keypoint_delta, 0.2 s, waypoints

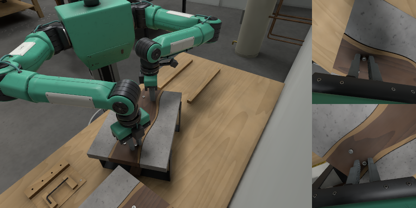R -98 532 367, -1 100 0, 76 0 66, 18. L -43 531 601, 0 100 -1, 1 -1 -100, 19. Base. Camera 1471, -4 69 72, 100 5 0

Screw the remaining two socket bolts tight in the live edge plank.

R500500500500499500499499501 L500500500500501500501501500 B499501500
